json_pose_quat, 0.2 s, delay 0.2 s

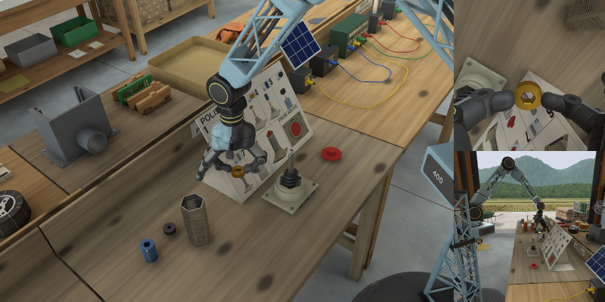R 590 -312 166, 0 0 -100, 94 -34 1, 31, tips 0 -30 158, 30 102 173, 0 25 161, -30 101 173. Base. Camera 698 495 927, -8 -76 -64, -98 18 -9
{"arm": {"position": [0.590, -0.312, 0.166], "rotation": [0.003, 0.817, 0.576, 0.000], "gripper": 0.031, "thumb": [0.000, -0.030, 0.158], "index": [0.030, 0.102, 0.173], "middle": [0.000, 0.025, 0.161], "ring": [-0.030, 0.101, 0.173]}, "base": [0.000, 0.000, 0.000]}

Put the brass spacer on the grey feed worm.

{"arm": {"position": [0.492, -0.323, 0.208], "rotation": [-0.002, 0.727, 0.687, 0.001], "gripper": 0.016, "thumb": [0.000, -0.021, 0.155], "index": [0.030, 0.098, 0.175], "middle": [0.000, 0.011, 0.154], "ring": [-0.030, 0.096, 0.176]}}
